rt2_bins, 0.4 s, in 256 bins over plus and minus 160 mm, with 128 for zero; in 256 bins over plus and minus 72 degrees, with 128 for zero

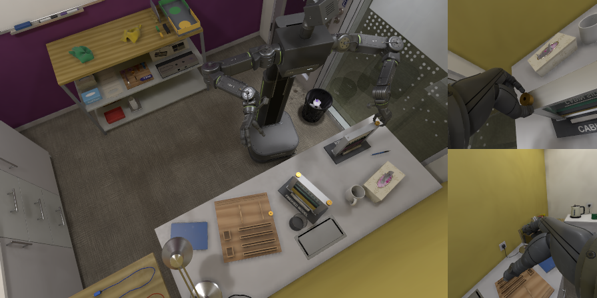R 562 -402 1296, 80 28 -53, 47 -84 26, 81, tips 13 -10 103, 18 89 104, 3 90 105, -11 90 102, -24 88 86. L 468 388 989, 1 0 -100, -88 -47 -1, 19, tips 12 -17 104, 12 -61 105, 6 -36 62, -8 -34 53, -19 -34 47. Base. Camera 1046 -633 2291, -43 8 -90, 22 98 -2

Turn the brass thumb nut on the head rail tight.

0 128 128 128 128 128 128 0 128 128 128 128 128 128 128 128 128 128 128 128 128 128 128 127 129 128 128 129 128 218 128 124 128 128 132 128 128 128 128 128 128 130 129 129 131 128 128 128
